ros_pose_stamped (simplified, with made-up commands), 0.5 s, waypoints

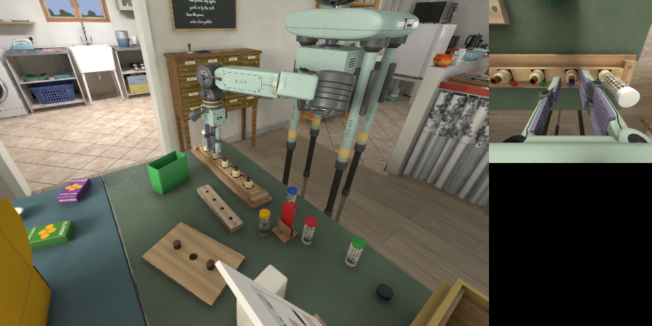R 614 -153 78, 0 0 -100, -19 -98 0, 33. Camera 1077 440 472, -61 -58 -53, -70 72 1
pose: {position: {x: 0.6144, y: -0.1525, z: 0.0784}, orientation: {x: 0.996, y: -0.094, z: 0.002, w: 0.001}}
gripper: {position: 0.0332}

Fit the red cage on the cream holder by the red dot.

pose: {position: {x: 0.6290, y: -0.0637, z: 0.1137}, orientation: {x: 0.988, y: -0.140, z: 0.070, w: 0.009}}
gripper: {position: 0.0416}
